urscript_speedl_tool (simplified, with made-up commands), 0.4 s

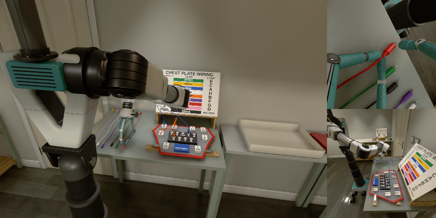R -220 663 842, -7 87 -49, -91 -25 -32, 23, tips 0 -7 200, 34 20 201, -6 4 200. Base. Camera 1549, 1 46 89, 100 -2 0

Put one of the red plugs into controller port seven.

speedl(in_tool([0.000, 0.000, 0.000, 0.00, 0.00, 0.00]), a=5)
rq_move(232)
set_thumb([0.000, 0.000, 0.000])
set_index([-0.016, -0.008, 0.000])
set_middle([0.000, 0.000, 0.000])
set_base([0.000, 0.000, 0.000])
